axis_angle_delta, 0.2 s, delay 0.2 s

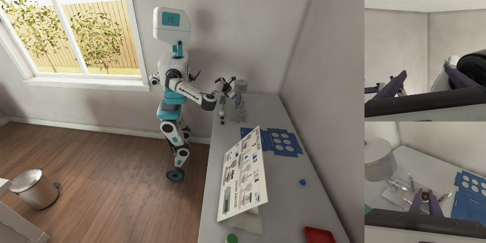R 560 -109 143, 69 15 -71, 21 -98 0, 20. L 179 189 328, 44 -46 77, -79 22 58, 128. Base. Camera 233 -1278 823, -10 79 -60, 99 8 -6

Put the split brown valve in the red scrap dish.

right position: -0.3 -0.1 1.1; rotation: -0.27 0.96 -0.05 0.1; gripper: 0.0
base: 0.0 0.0 0.0
